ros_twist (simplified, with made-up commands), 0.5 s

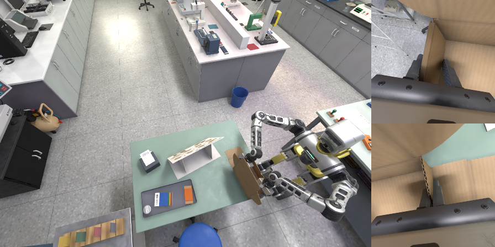R 546 -126 19, 43 0 -91, -1 -100 -1, 2. L 529 102 31, 47 27 -84, -2 -95 -31, 42. Base. Camera 1051 133 1241, -17 -53 -83, -95 32 -1

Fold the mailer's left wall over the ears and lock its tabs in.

right_twist: {linear: {x: 0.000, y: 0.000, z: 0.000}, angular: {x: 0.00, y: 0.00, z: 0.00}}
right_gripper: {position: 0.000}
left_twist: {linear: {x: -0.001, y: 0.008, z: 0.000}, angular: {x: 0.03, y: 0.00, z: 0.00}}
left_gripper: {position: 0.039}
cmd_vel: {linear: {x: 0.000, y: 0.000}, angular: {z: 0.000}}
